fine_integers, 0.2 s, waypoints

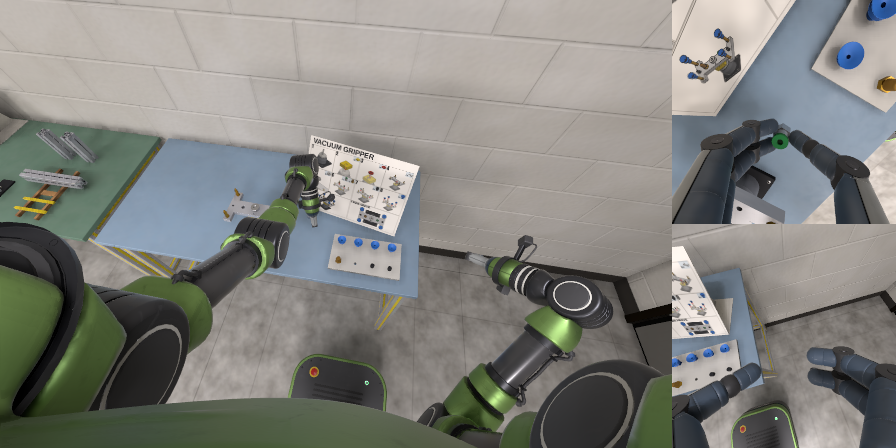R 443 -330 332, 59 -13 -80, -20 -98 1, 44, tips 0 -31 129, 12 30 131, -12 30 131. L 624 194 111, 9 4 -100, -91 -39 -10, 11, tips 0 14 145, 12 -15 146, -12 -14 146. Base. Camera 102 12 969, 51 9 -85, 18 -98 0
44284,-33000,33152,28956,-2954,9761,4381,0,-3090,12927,1151,2988,13085,-1152,3013,13104,62415,19447,11150,-25562,16839,-851,1136,0,1405,14463,1152,-1451,14607,-1151,-1430,14642,0,0,0

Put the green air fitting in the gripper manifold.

44289,-33003,33151,28951,-2956,9769,4369,0,-3070,12924,1152,2996,13076,-1152,3020,13095,62831,22256,12754,-28442,11416,-571,0,0,457,14075,1151,-628,14293,-1151,-597,14348,-3,0,0
